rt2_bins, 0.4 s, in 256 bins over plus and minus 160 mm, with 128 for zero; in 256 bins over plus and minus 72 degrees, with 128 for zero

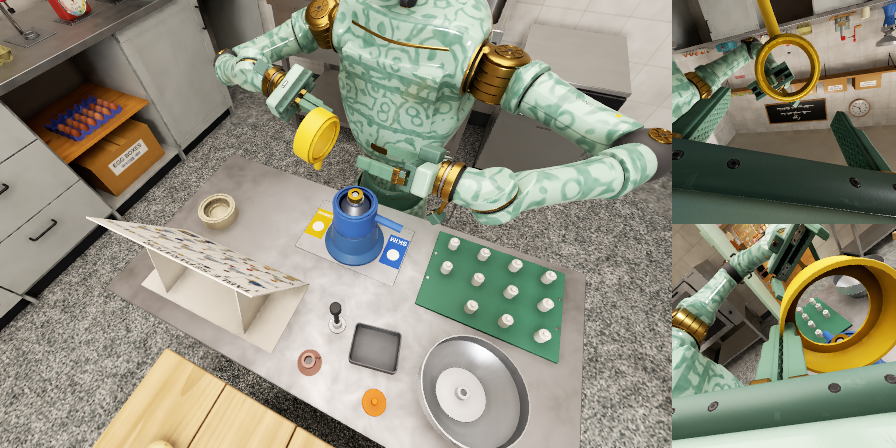R 388 1 352, 0 99 -17, 93 -6 -36, 2. L 433 160 349, -1 -99 -11, 91 -5 41, 106. Base. Camera 827 360 758, -44 -36 -82, -58 81 -4

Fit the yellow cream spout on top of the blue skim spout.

0 126 130 142 143 128 128 255 131 84 132 119 129 128 9 128 128 128
